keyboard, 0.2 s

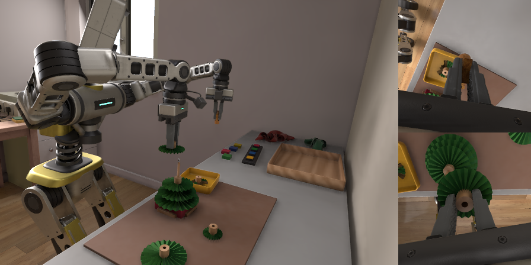R -63 231 720, -1 100 0, -28 0 -96, 23. L 95 211 1074, 0 100 0, 98 0 -19, 9. Base. Camera 471, 2 26 97, 100 -7 0

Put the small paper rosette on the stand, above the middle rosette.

R> d14 f9 w19 x3 L> x1
